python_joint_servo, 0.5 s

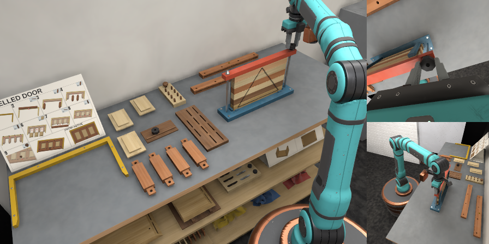R joints 21 8 80 0 92 159, 689 -247 263, 0 0 -100, 0 -100 0, 34. Base. Camera -309 616 915, 72 -22 -66, -35 -93 -8
arm.servo_j([0.374, 0.136, 1.395, -0.003, 1.608, 2.770])
arm.gripper.move(0.034)
base.move(0.000, 0.000, 0.000)

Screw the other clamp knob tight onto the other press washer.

arm.servo_j([0.375, 0.136, 1.381, 0.004, 1.617, 2.768])
arm.gripper.move(0.048)
